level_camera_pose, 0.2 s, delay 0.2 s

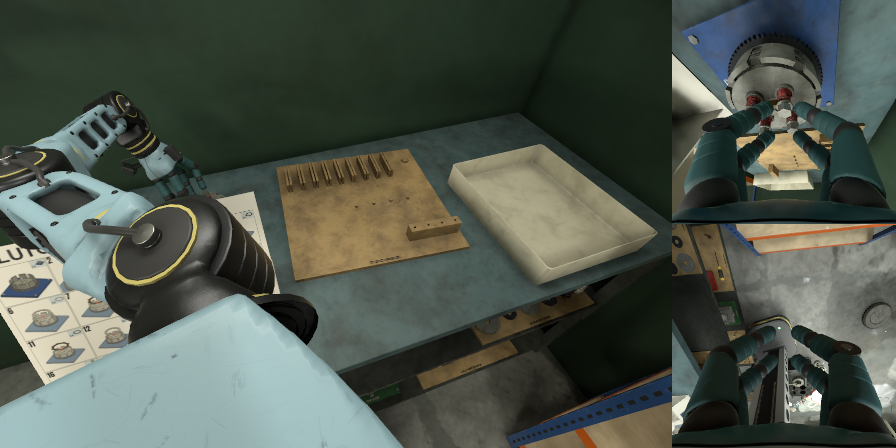R 462 366 -100, 0 100 0, 25 0 -97, 15, tips 19 -16 131, 19 15 131, -19 16 131, -19 -16 131. L -342 518 554, 38 93 1, -3 0 100, 21, tips 19 18 131, 19 -19 131, -19 -18 131, -19 18 131. Base. Head 58 49. Camera 640, 0 75 66, 100 0 0
R616592225500600500525500403015t500500500i500500500m500500500r500500500 L415630388538593501497500600021t500500500i500500500m500500500r500500500 B500500500 E500500

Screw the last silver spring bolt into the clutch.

L412629392514592536407500536021 E499500
